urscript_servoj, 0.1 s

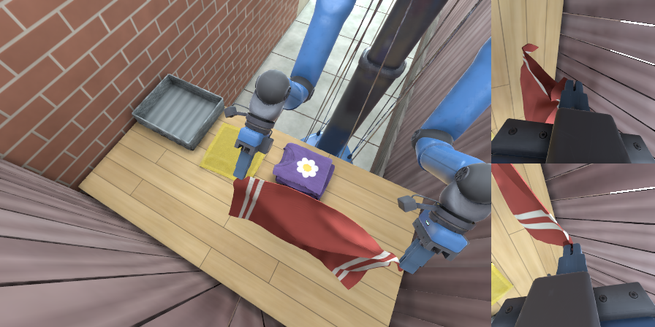R joints 1 25 115 1 -94 -91, 650 -220 430, 73 1 -69, 69 1 73, 2. L joints 0 24 114 0 -93 90, 647 216 406, 70 0 -71, 71 0 70, 2. Torso joints 807. Base. Camera 827 -82 977, -34 -23 -91, -50 86 -3
servoj([0.0172, 0.4378, 2.0141, 0.0255, -1.6442, -1.5867]) # right
rq_move(250) # right
servoj([-0.0023, 0.4102, 1.9874, -0.0061, -1.6277, 1.5734]) # left
rq_move(250) # left
set_torso([0.807])
set_base([0.000, 0.000, 0.0000])

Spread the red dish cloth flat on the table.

servoj([0.0150, 0.4639, 1.9701, 0.0239, -1.6277, -1.5858]) # right
rq_move(241) # right
servoj([-0.0007, 0.4374, 1.9428, -0.0051, -1.6113, 1.5724]) # left
rq_move(246) # left
set_base([-0.002, 0.000, 0.0000])
